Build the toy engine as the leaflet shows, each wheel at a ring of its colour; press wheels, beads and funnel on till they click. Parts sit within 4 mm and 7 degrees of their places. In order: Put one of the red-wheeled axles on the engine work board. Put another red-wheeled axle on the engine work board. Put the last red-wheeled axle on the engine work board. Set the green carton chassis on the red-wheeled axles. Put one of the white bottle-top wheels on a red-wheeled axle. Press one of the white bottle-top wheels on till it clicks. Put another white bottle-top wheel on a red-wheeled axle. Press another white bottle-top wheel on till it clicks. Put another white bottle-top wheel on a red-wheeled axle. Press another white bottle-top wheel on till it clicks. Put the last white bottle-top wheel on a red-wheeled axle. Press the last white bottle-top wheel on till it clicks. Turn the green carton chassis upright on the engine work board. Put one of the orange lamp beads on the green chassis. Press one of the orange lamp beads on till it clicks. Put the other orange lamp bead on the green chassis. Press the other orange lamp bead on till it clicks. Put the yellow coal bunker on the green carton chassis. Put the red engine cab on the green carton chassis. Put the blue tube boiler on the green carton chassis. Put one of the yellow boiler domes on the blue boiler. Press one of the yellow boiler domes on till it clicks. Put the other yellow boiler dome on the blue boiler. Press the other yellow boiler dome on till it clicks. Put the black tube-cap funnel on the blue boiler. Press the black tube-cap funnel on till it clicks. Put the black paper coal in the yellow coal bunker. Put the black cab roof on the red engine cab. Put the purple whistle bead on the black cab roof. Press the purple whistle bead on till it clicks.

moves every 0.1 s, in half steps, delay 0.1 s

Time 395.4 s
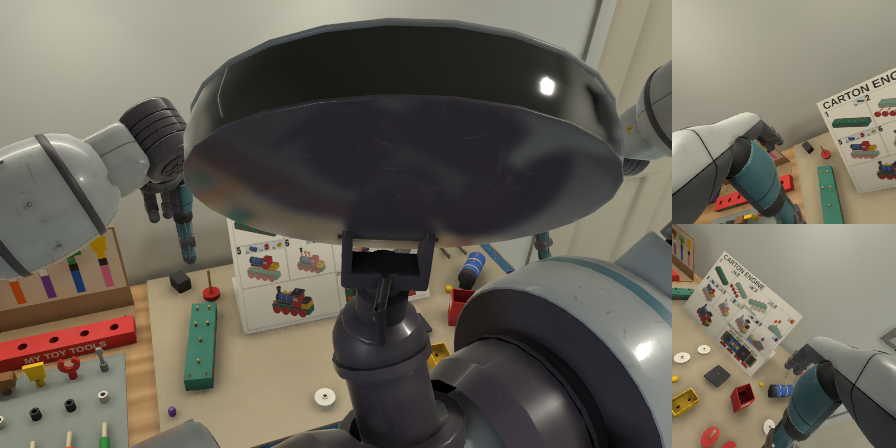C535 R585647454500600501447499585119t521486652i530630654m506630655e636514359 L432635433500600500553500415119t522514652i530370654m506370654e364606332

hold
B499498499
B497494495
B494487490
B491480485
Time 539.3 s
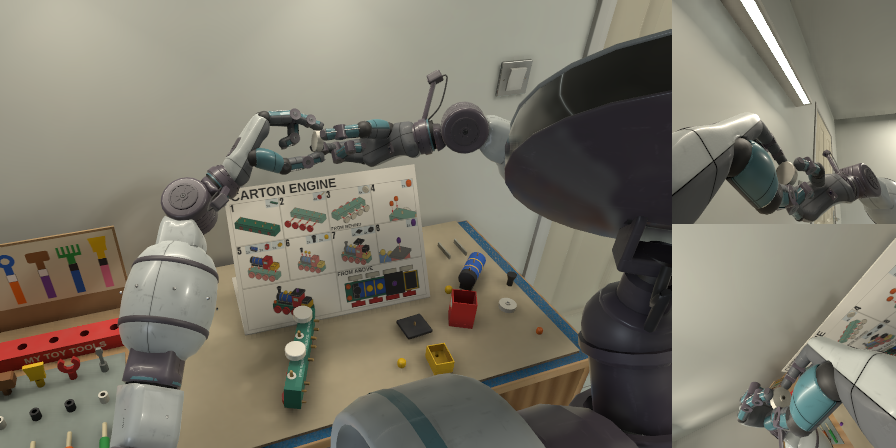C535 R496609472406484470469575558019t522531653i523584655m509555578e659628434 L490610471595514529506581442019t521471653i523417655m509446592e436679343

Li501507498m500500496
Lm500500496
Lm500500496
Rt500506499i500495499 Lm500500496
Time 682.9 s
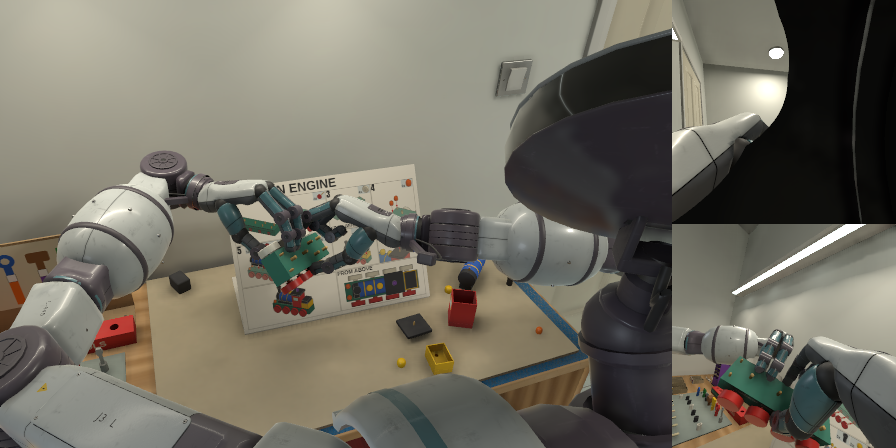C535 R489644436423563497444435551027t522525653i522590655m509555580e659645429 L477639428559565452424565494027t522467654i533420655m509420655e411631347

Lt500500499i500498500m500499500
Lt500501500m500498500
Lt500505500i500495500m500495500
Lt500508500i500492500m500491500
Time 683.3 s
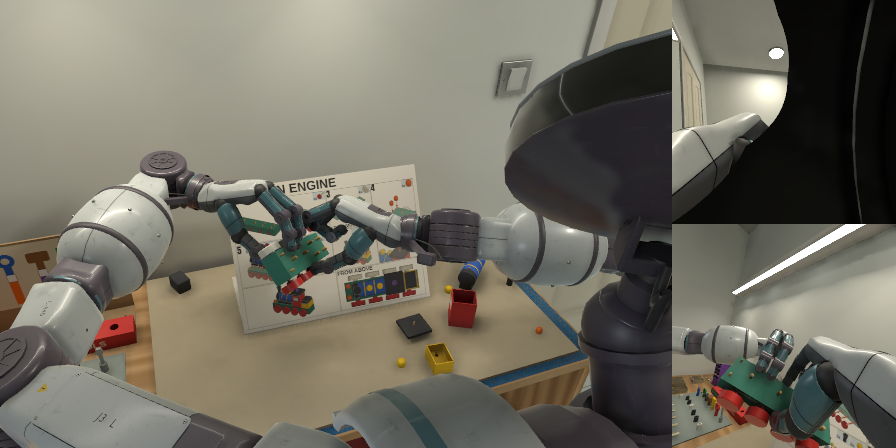C535 R489644436423563497444434551027t522525653i522590655m509556578e659645429 L477639428559565452424565494032t522470653i533418655m509417655e411631347

Li500492500m500491500
Lt500503500i500494500
hold
hold
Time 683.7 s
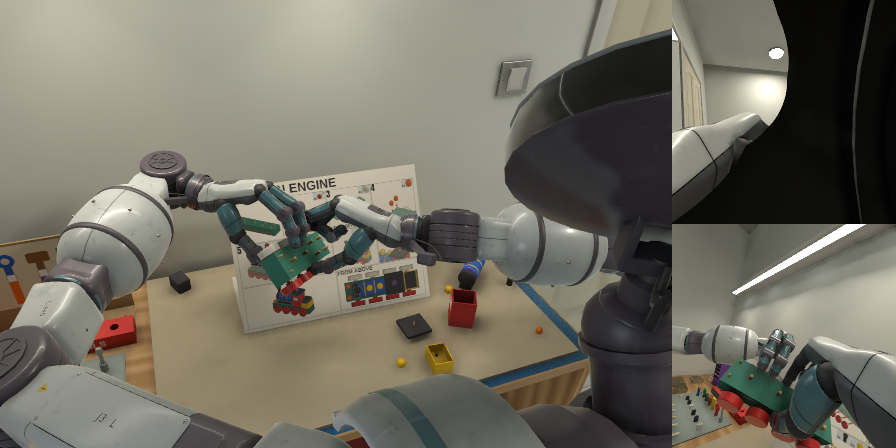C535 R489644436423563497444434551027t521525653i522590655m509556578e659645429 L477639428559565452424565494046t522476653i533409655m509409655e411631347

R503502498499500498500t502511498i501489498 L498498501
R507508496499502498500 L494494506
R509520492499506494500 L489486509
R511532491497510486500 L486478512501498502500
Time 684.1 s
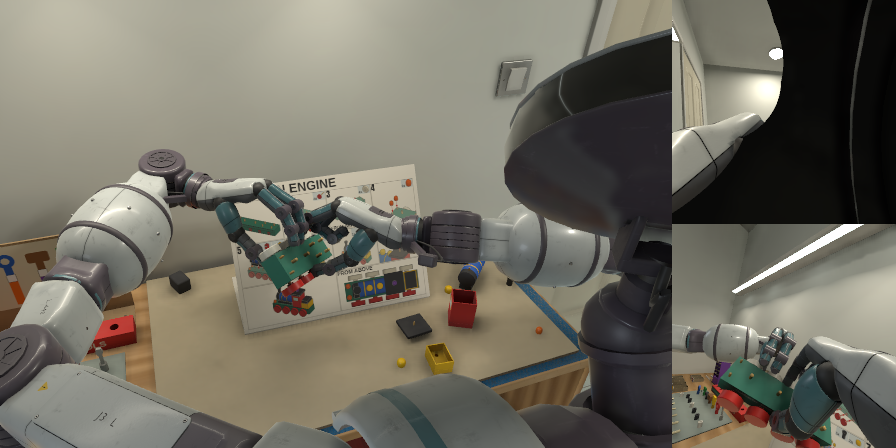C535 R490646436424564497444435552027t522525653i522590655m509556578e660645429 L476638428559565452424565494046t522475653i533409655m509408655e411631347

R508540493494516478500e490486510 L481468511502494503500
R504544495492520474500e478484517 L475458509502490508500
R502546496492522470500 L468458500504486511500
R503548498492524470500 L462464489504482516500
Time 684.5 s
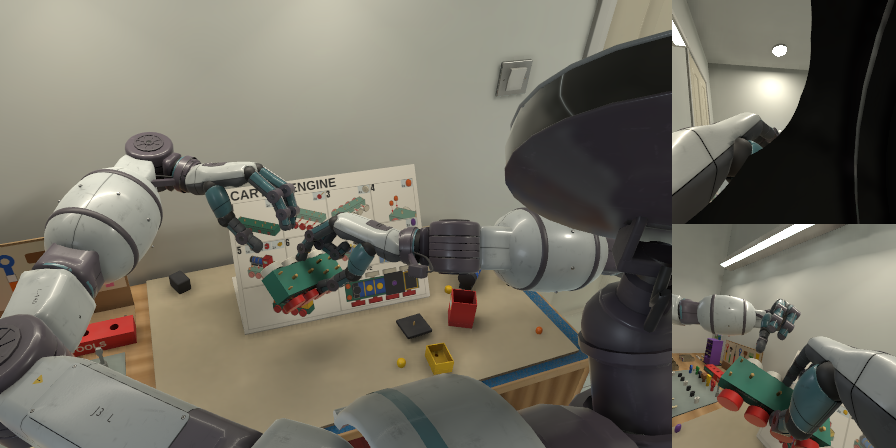C535 R493657435436577503442449563027t522525653i522590655m509556578e656643431 L471630431559569457421561490046t522475653i533409655m509408655e410626346

R502546496492524470500 L455472477505476518500e462462434
R502548496491524468500 L447484468507474521500e459462420
R502546496493524467500 L438494459508472523500e459468408
R502548499494522469500 L434506457507472524500e464474403
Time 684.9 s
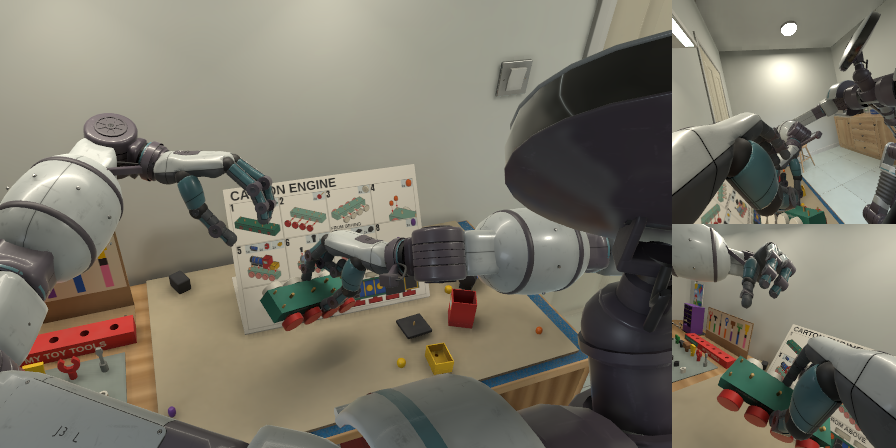C535 R494667435455589507445466576027t522525653i522590655m509556578e646643435 L460627425554579471416549478046t522475653i533409655m509408655e402618331

R500548500494522469500 L438512459506470522500e469478400
R501548502491524468500 L449524467506472522500e476484410
R503548501491524468500 L462538473508472523500e482490416
R503548501494524469500 L476550482508472523500e486490423
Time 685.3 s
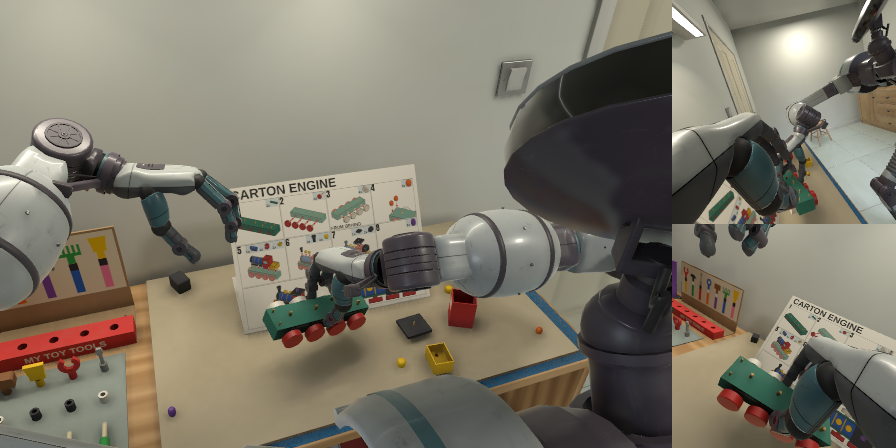C535 R495676435474596507452481585027t522525653i522590655m509556578e636642438 L449631419546587483415538464046t522475653i533409655m509408655e397615316

R501550502494522469500 L486552487506476519500
R498550501493520472500 L496552493504480516500
R498546501494518478500e448506502 L501544497505484513500
R500538500497512486500 L502532499503488510500
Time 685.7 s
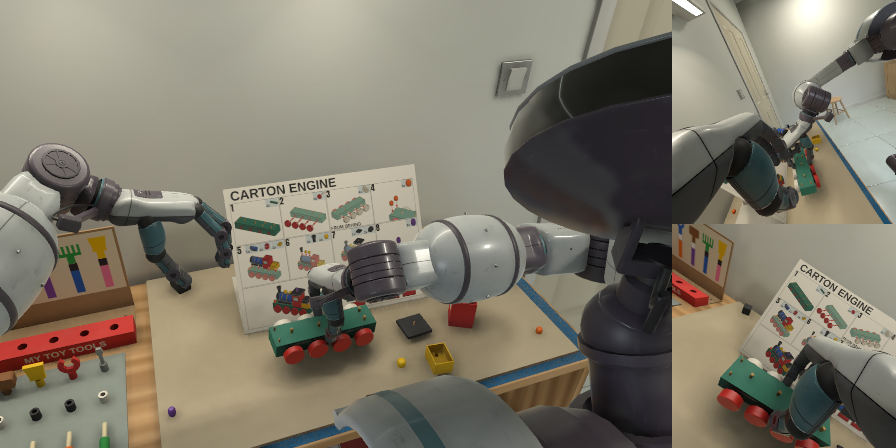C535 R496687435494600504463494593027t522525653i522590655m509556578e622643439 L446643417535593494417528451046t522475653i533409655m509408655e395614302

R501526502498506492500 L502516499503492505500
R502514499 L503508501
R500506500
hold
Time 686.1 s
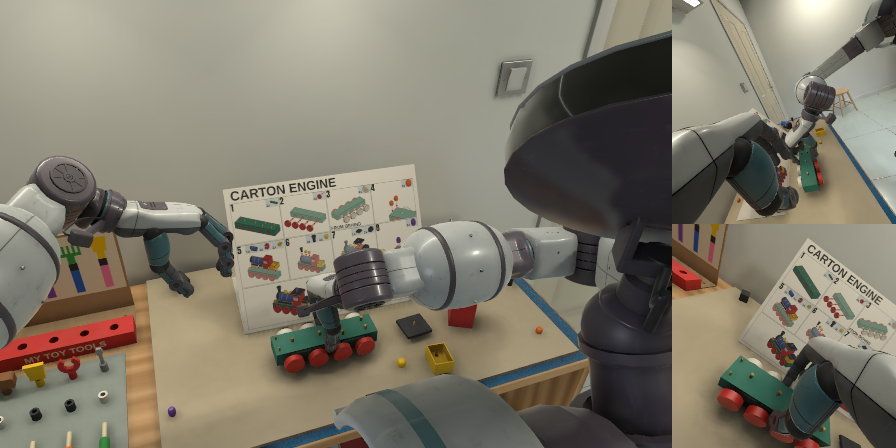C535 R497692435499600503467497594027t522525653i522590655m509556578e617645439 L446646417532595497419526447046t522475653i533409655m509408655e395614298

R500500500
hold
hold
hold
R499502507503498501500
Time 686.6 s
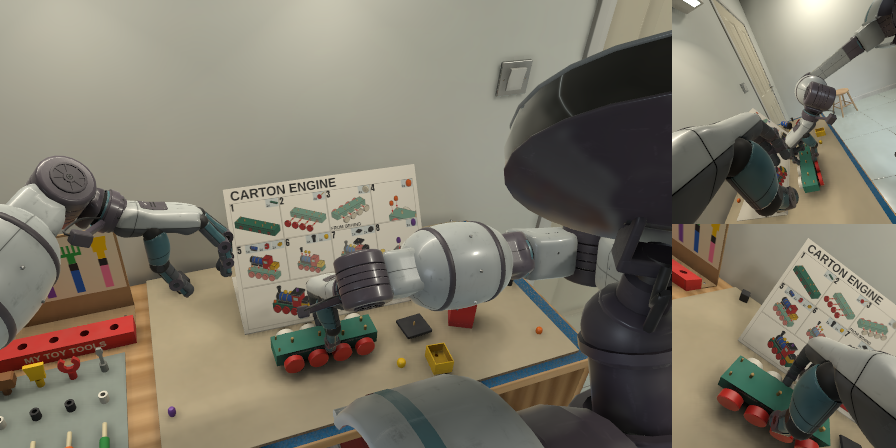C535 R497692435499600503467497594027t522525653i522590655m509556578e617645439 L446646417532595497419526447046t522475653i533409655m509408655e395614298

R498504513504498500500
R500510512
R500512504
R500506500
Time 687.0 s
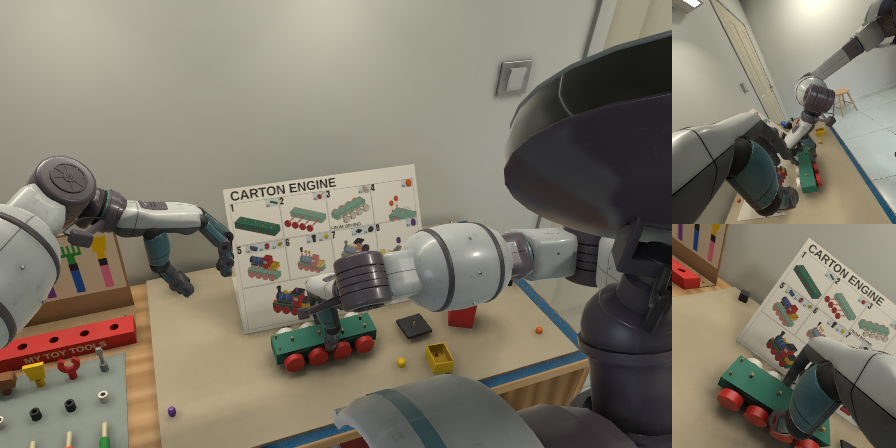C535 R497694437500600505466495594027t522525653i522590655m509556578e618645439 L446646417532595497419526447046t522475653i533409655m509408655e395614298

hold
R500502500
R500508500
R500508500
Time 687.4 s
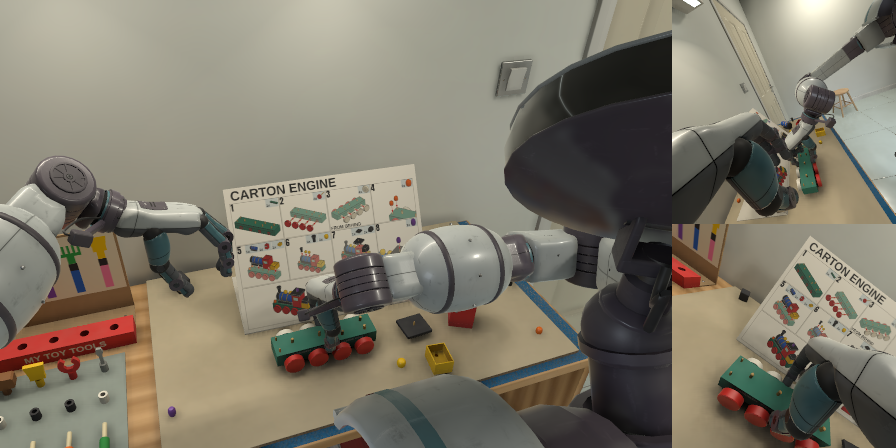C535 R497695437499600505466495594027t523525653i522590655m509556578e618646438 L446646417532595497419526448046t522475653i533409655m509408655e395614298

R500508500
Rt499510498
hold
hold
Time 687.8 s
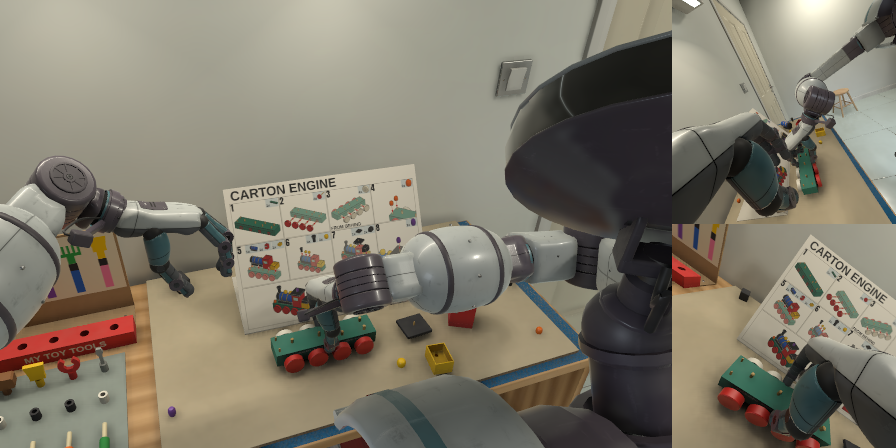C535 R496695437499600504466496594027t523526653i522590655m509556578e618646438 L446646417532595497419526448046t522475653i533409655m509408655e395614298

hold
Lt500501500i500498501m500501499
Lt500509501i498489502m499512493
Lt500522502i495477502m498527475
Lt500529500i490469498m499534453
Lt500529497i491475497m500524448
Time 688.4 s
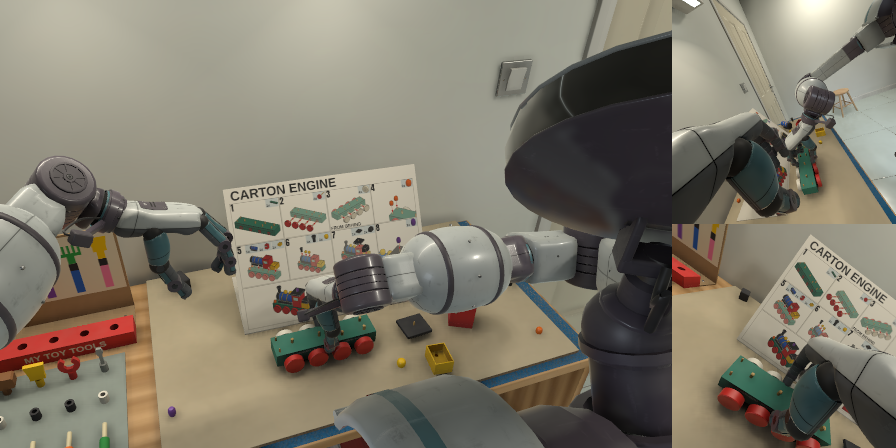C535 R496695437499600504466496594027t523526653i522590655m509556578e618646438 L446646417532595497419526448059t521490655i530392657m507429638e395614298

Li493484496m501509466
Lm501503488
Lt500504499m501500495
hold
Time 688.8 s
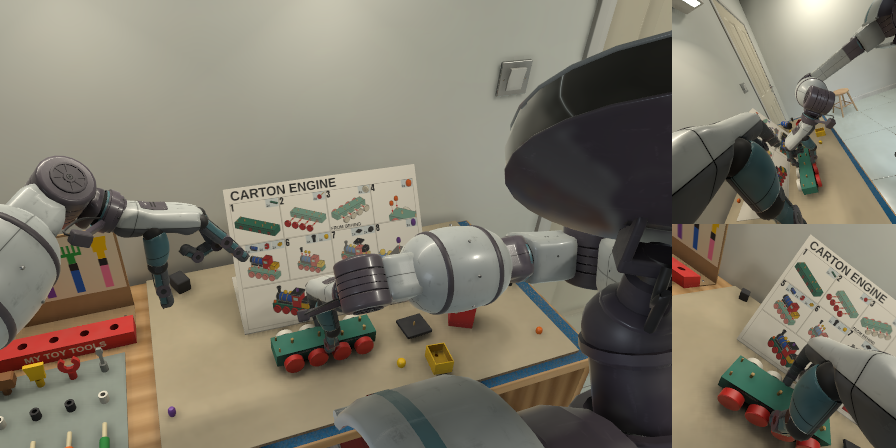C535 R496695437499600504466496594027t523526653i522590655m509556578e618646438 L446646417532595497419526448084t521512652i522370653m508446596e395614298

Rt500505499i501494499 Lt500492501i500504501
Rt500501500i500499500 Lt500487501i500507502
Rt500499500i500501500 Lt500486501i500509502
Lt500488500i500510501
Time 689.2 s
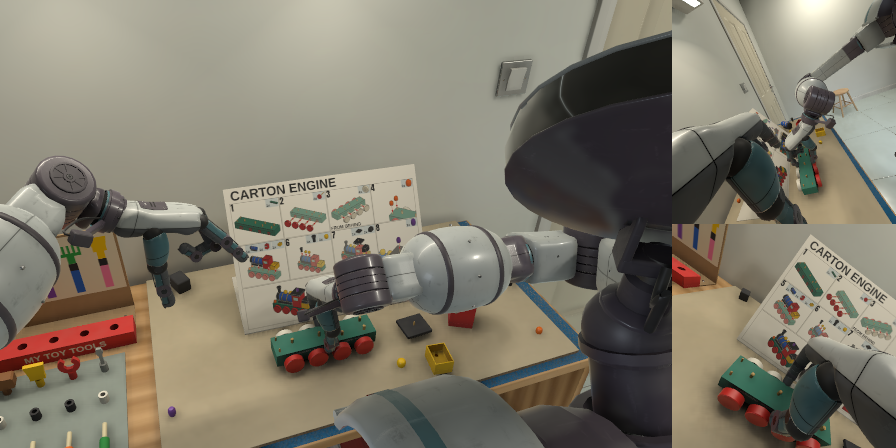C535 R496695437499600504466496594027t523526653i522591655m509556578e618646438 L446646417532595497419526448076t522506653i522374654m509445593e395614298

Rt500499500i500501500 Lt500489500i500511500
Rt500498500 Lt500489500i500510500
Rt500494500i500505500m500500501 Lt500490496i500510500
Rt499491500i499508500m500499506 Lt501489488i500510496
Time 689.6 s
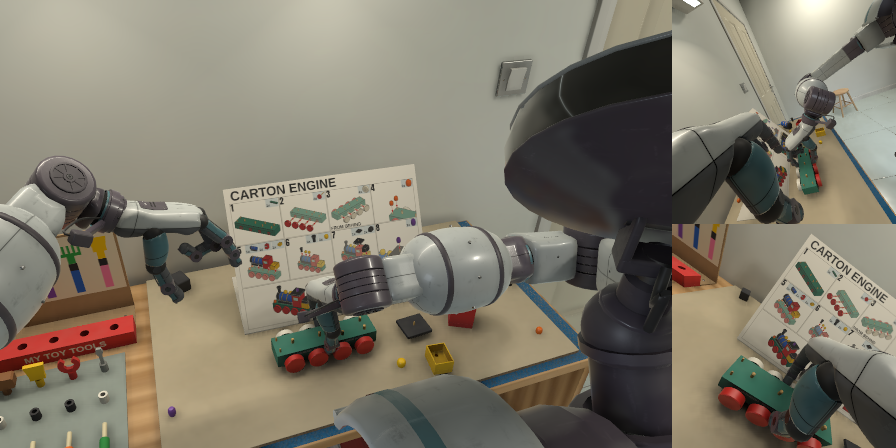C535 R497696437499600505466495594030t523523653i522593655m509556578e618647438 L446646417532595497419526448053t522490653i522389655m509445593e395614299

Rm500499507 Lt502489483i500511491
Rt499495500i500504500m500500507 Lt502493485i502510486
Rt499499500i501500500m499500508 Lt501494490i502509484
Rt499501500i500499500m499500507 Lt501493496i503509489
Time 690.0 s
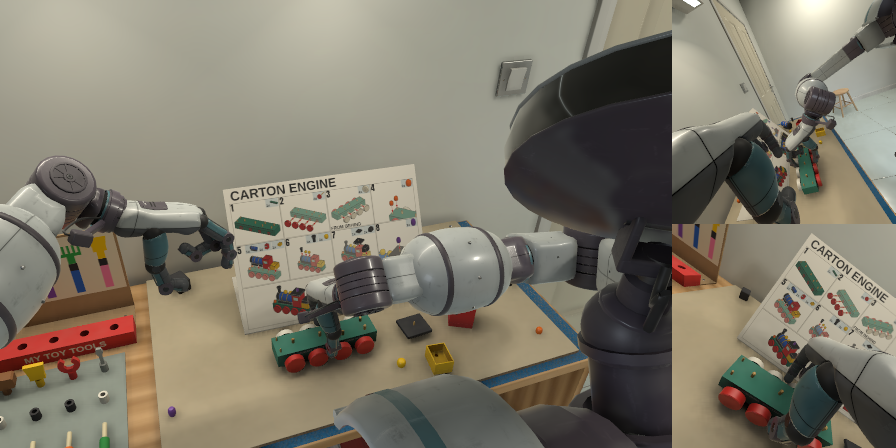C535 R497696437499600505466495594041t522516653i521600655m509555585e618647438 L446646417532595497419526448033t524478637i522402646m509445593e395614299

Ri500499500m500499506 Lt500490499i502509495
Lt500490500i501510499
Lt500494500i501505500
Li500505500
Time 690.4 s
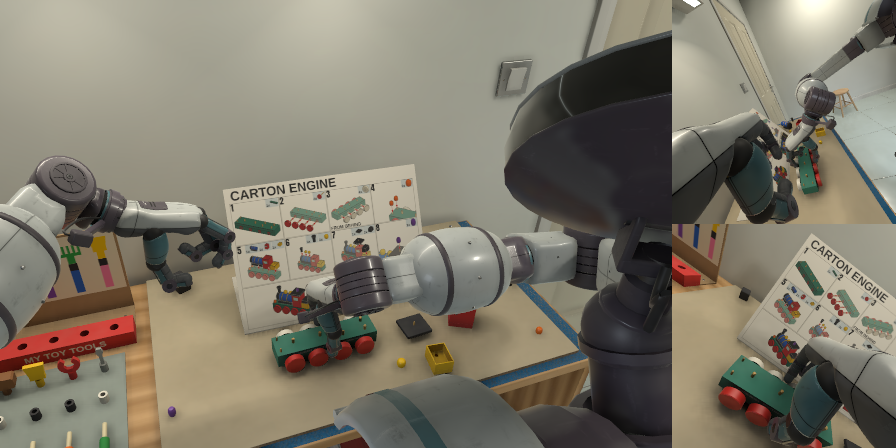C535 R497696437499600505466495594040t521516653i521599655m509554593e618647438 L446646417532595497419526448018t524468634i525414635m509445593e395614298

Lt500501500i500503500
Lt500501500i500503500
Lt500498500
Lt500500499i500502499
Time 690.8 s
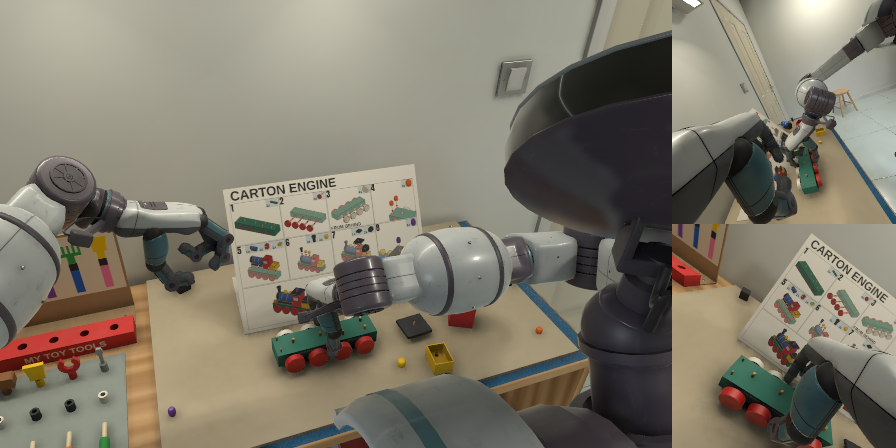C535 R497696437499600505466495594040t521516653i521599655m509554593e618647438 L446646417532595497419526448014t524466634i526419635m509445593e395614298

Lt501497498i501504498m500500497
Lt500499500i500501500m499500500
R500494500 L505502502t500498500i500501500
R500486500e498486505 L518504504t500500501i500498501m500500502
R503470501 L536510507499498503500
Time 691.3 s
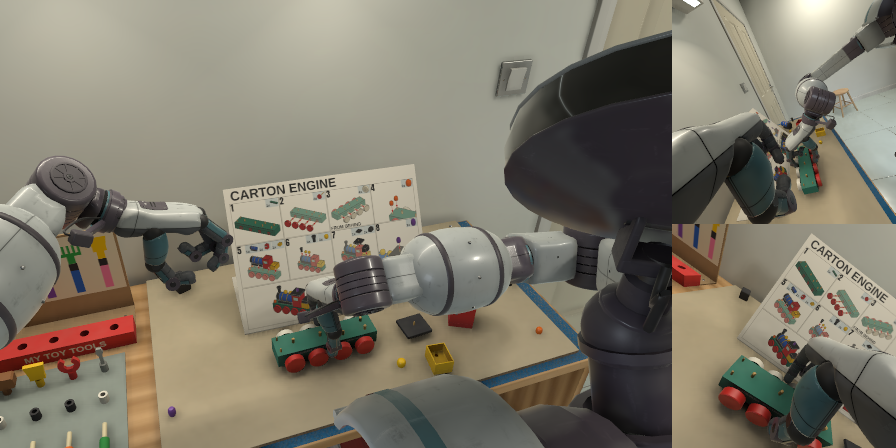C535 R497695437499600505466495594040t521516653i521599655m509554593e618647438 L447646417532595497419526447010t524464633i526422635m508446592e395614299

R506456503 L554516513
R518446511500498500500 L574522518500498504500e502502524
R536442523 L591526522500496504500e502500529
R556442537502496499500 L602528522500494504500
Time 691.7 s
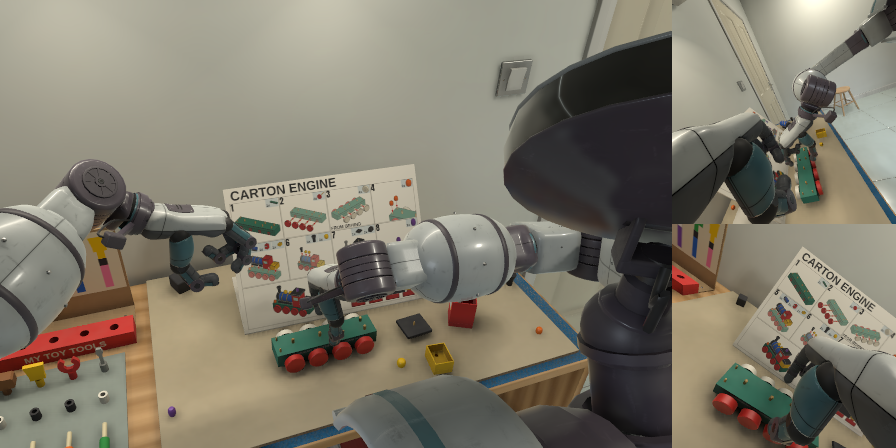C535 R498687437499600505466495594040t521516653i521599655m509554593e619642440 L457649420530595497419524446011t524464633i526420635m509445593e395615302

R572444546e583456504 L608528524502496503500
R580444551500496500500e593454498 L609530526503496505500
R581444553500496500500e597456493 L608530524503494505500
R583444554499496498500e596460487 L608530524500494504500
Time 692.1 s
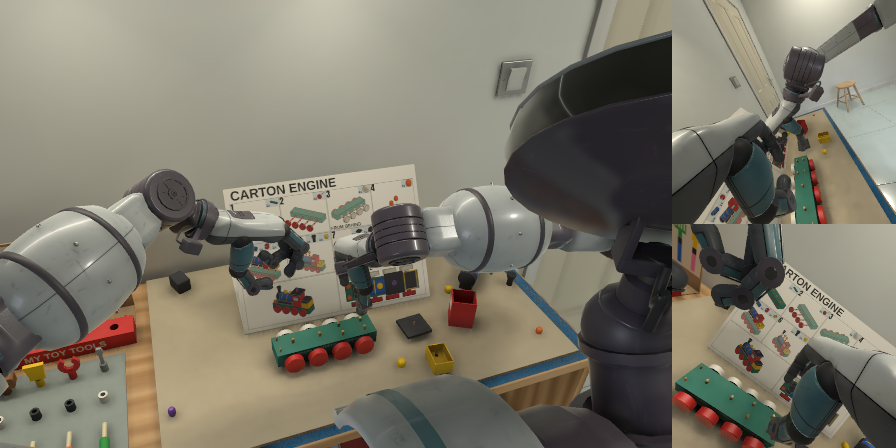C535 R514673448499600506463494593040t521516653i521599655m509554593e641631440 L482656426526597498420521444011t524464633i526420635m509445593e397617315

R582444552499496498500e593460482 L608530524500496504500
R582444555500494500500e590460476 L609530526503496505500
R582446555e586460474 L608532524503494505500
R583446554500496500500 L608532524502494503500
